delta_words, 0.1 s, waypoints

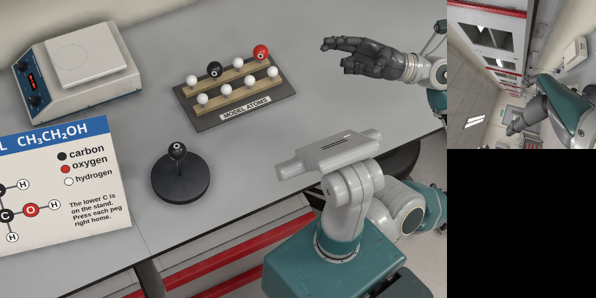R 238 1051 924, -63 -49 -61, -73 9 68, 96, tips 15 -12 123, 23 106 124, 6 106 125, -10 40 66, -21 39 60. Camera 1528, -1 83 56, 100 1 0

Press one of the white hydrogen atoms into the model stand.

R right 20 up 30 away 40 tipnear 26 ccw 12 tipleft 12t500500500i499500500m499500500r500500500l500500500
